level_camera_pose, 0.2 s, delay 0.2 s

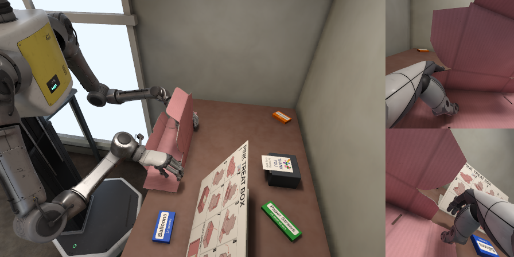R -89 717 559, 43 90 -9, 85 -44 -29, 54, tips 13 15 134, 25 86 135, 7 86 135, -11 87 131. L -46 744 882, 14 63 -77, -98 18 -3, 68, tips 13 -15 134, 25 -100 135, 7 -97 135, -12 -95 131. Base. Camera 1551, -1 65 76, 100 1 0
R478679390543590491585456471054t500500500i500500500m500500500r500500500 L488686471514563423402518497068t500500500i500500500m500500500r500500500 B500500500

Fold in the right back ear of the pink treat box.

R479683402543590490584456470054t500501500 L488689470516563424402521497080t498511500i499501500m500499500
